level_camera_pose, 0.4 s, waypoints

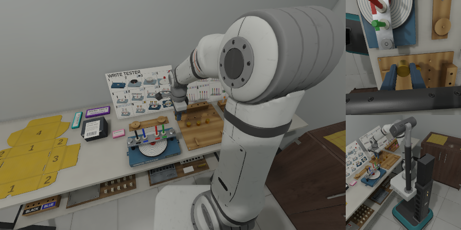R 25 506 458, 1 100 1, -27 -1 96, 25. Base. Camera 1544, 0 74 68, 100 0 0
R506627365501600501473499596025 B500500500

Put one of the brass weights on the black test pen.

R470617347500600501473499596017
